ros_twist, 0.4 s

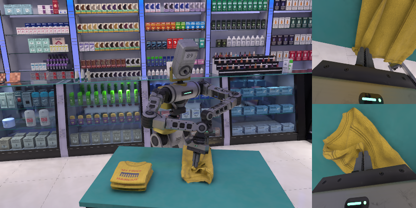R 454 -309 39, 5 -27 -96, -99 -17 0, 4. L 322 -49 31, 0 0 -100, -75 -67 0, 3. Base. Camera 1229 -1220 679, -75 62 -24, 64 76 -3

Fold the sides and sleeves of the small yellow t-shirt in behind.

right_twist: {linear: {x: 0.000, y: 0.000, z: 0.002}, angular: {x: 0.00, y: 0.00, z: 0.00}}
right_gripper: {position: 0.014}
left_twist: {linear: {x: 0.000, y: 0.000, z: 0.000}, angular: {x: 0.00, y: 0.00, z: 0.00}}
left_gripper: {position: 0.014}
cmd_vel: {linear: {x: 0.000, y: 0.000}, angular: {z: 0.000}}
